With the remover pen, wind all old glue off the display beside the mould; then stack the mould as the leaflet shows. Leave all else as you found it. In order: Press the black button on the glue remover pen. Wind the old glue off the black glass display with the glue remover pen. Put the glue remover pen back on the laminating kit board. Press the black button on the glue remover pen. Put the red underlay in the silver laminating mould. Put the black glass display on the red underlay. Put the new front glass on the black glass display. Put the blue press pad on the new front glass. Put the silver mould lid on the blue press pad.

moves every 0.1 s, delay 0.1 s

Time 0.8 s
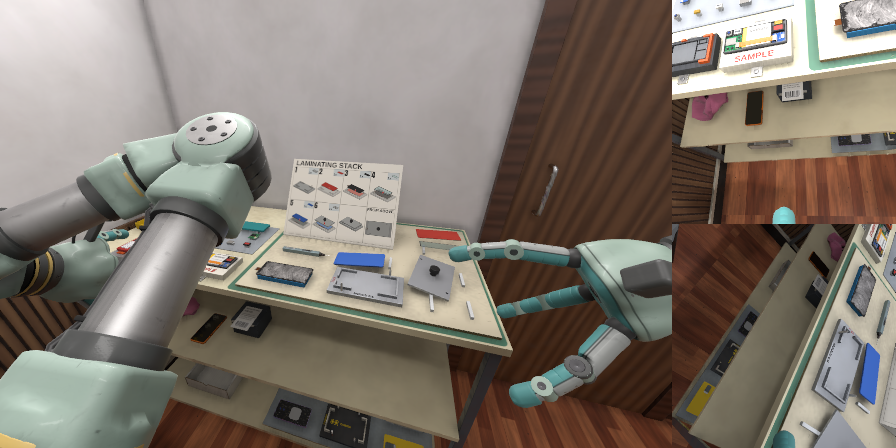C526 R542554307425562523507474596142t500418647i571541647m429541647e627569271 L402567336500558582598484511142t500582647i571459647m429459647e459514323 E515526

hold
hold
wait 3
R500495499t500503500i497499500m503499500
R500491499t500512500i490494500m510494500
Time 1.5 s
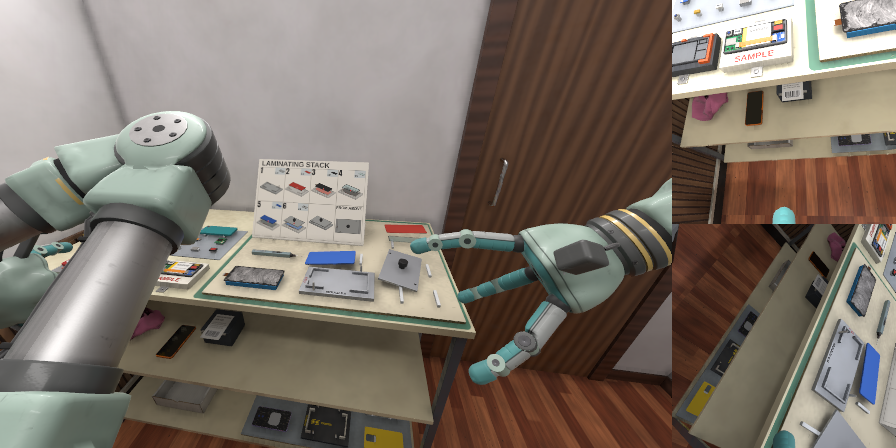C526 R538554309424562519503474596142t500418647i571541647m429541647e625569277 L397567331496558582597484516142t500582647i571459647m429459647e454514321 E512526

Ri490494500m510494500
R499494499t500510499i491495499m509495499
Rt500506499i491495499m509495499
Rt500505500i490494500m510494500
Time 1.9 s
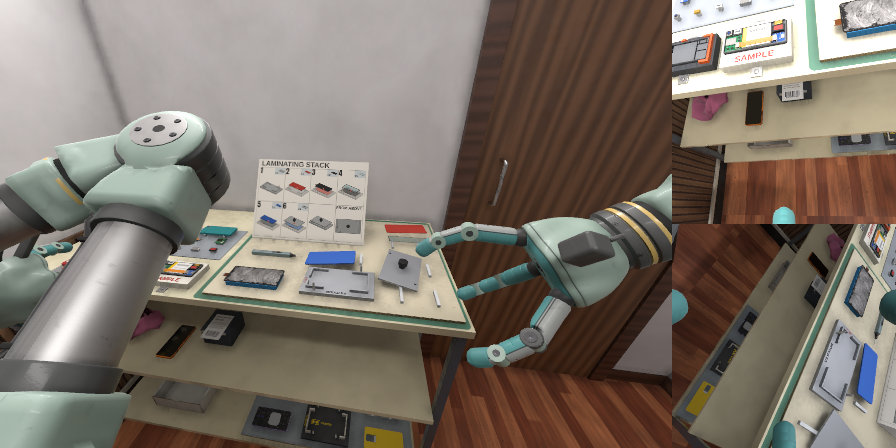C526 R538552309424562519503474596119t500432646i558534647m442534647e624567278 L397567331496558582597484516142t500582647i571459647m429459647e454514321 E512526

Rt500505500i490494500m510494500
Rt500507500i489494500m511494500
Rt500508500i490494500m510494500
Rt500509500i490494500m510494500
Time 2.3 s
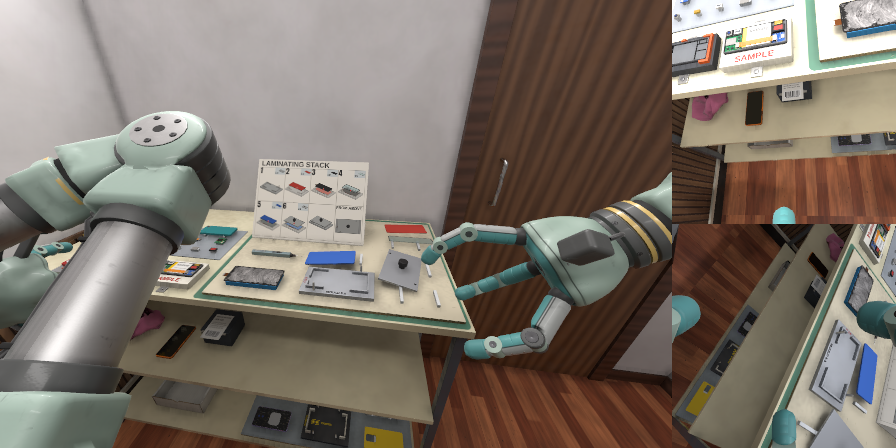C526 R538552309424562519503474596095t500440646i546526647m454526647e624567278 L397567331496558582597484516142t500582647i571459647m429459647e454514321 E512526

R499498498t500509500i490494500m510494500
Rt500509500i490494500m510494500
Rt500508500i490494500m510494500
Rt500512500i490494500m510494500
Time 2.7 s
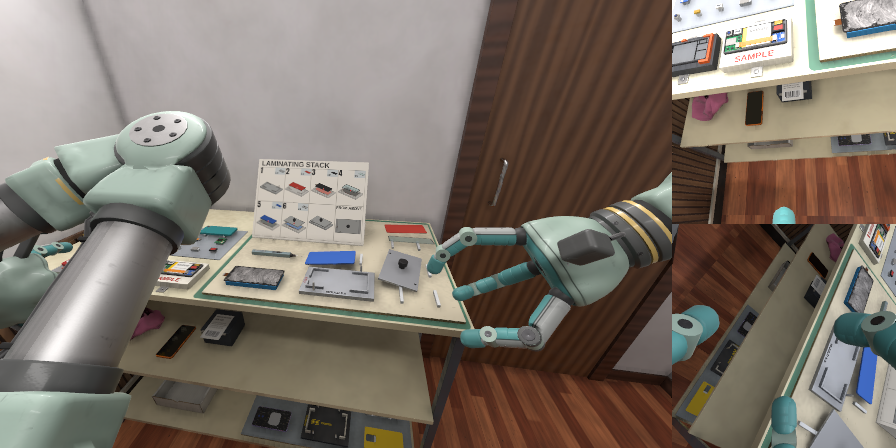C526 R538552309424562519503474596069t500451646i534520647m466520647e624567278 L397567331496558582597484516142t500582647i571459647m429459647e454514321 E512526

Rt500512500i491495500m509495500
Rt500512500i496497500m504497500
Rt500512500i496498500m504498500
Rt500503499i495497498m505497498
